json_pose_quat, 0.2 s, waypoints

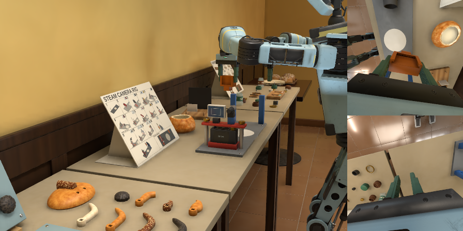R 382 -398 1059, 1 0 -100, -1 100 0, 27. L 498 86 1115, -1 0 -100, 96 -27 0, 70. Base. Camera -1 1937 1376, 38 -90 -22, -92 -39 -2
{"right": {"position": [0.382, -0.398, 1.059], "rotation": [0.006, -0.004, 1.000, 0.002], "gripper": 0.027}, "left": {"position": [0.498, 0.086, 1.115], "rotation": [0.000, -0.796, -0.606, 0.003], "gripper": 0.070}, "base": [0.000, 0.000, 0.000]}

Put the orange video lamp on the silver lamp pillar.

{"right": {"position": [0.382, -0.399, 1.059], "rotation": [0.007, -0.004, 1.000, 0.003]}, "left": {"position": [0.505, 0.027, 1.107], "rotation": [-0.002, -0.751, -0.660, 0.002], "gripper": 0.060}}
